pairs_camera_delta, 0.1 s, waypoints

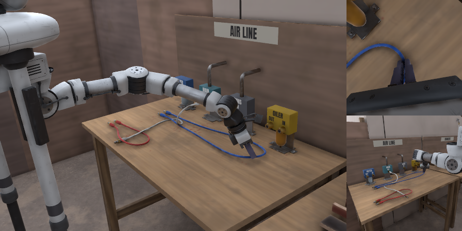R 300 147 1301, 49 80 34, 3 37 -93, 6. Camera 680, -8 -92 -37

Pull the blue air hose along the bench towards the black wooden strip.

position x=-12 y=-47 z=-75 rotation rx=-0.1 ry=-0.5 rz=-0.5 grip=-5
